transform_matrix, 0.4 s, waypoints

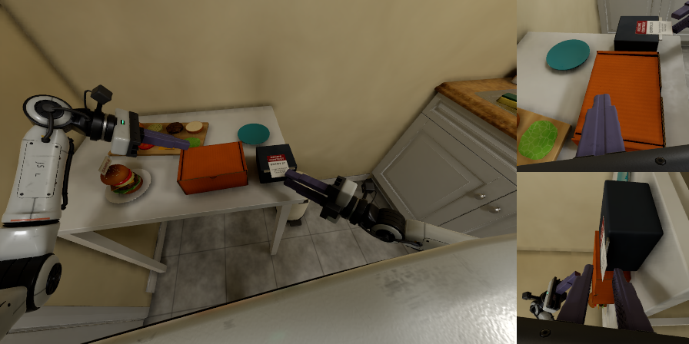R 419 -175 939, 76 65 -10, -14 1 -99, 28. L 570 114 998, 18 -77 -62, -97 -22 0, 0. Base. Head -13 52. Camera 143 -17 1354, 61 -14 -78, -22 -97 0
right matrix: 0.638 -0.137 0.758 0.419 -0.764 0.014 0.646 -0.175 -0.099 -0.990 -0.096 0.939; gripper: 0.028
left matrix: 0.136 -0.974 0.179 0.570 -0.602 -0.225 -0.766 0.114 0.787 -0.003 -0.617 0.998; gripper: 0.000
base: 0.000 0.000 0.000
head: -0.226 0.901

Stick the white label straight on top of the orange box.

right matrix: 0.639 -0.138 0.757 0.431 -0.763 0.012 0.646 -0.164 -0.099 -0.990 -0.098 0.937; gripper: 0.000
left matrix: 0.136 -0.974 0.178 0.570 -0.602 -0.224 -0.767 0.114 0.787 -0.003 -0.617 0.998
base: 0.000 0.000 -0.001
head: -0.224 0.902
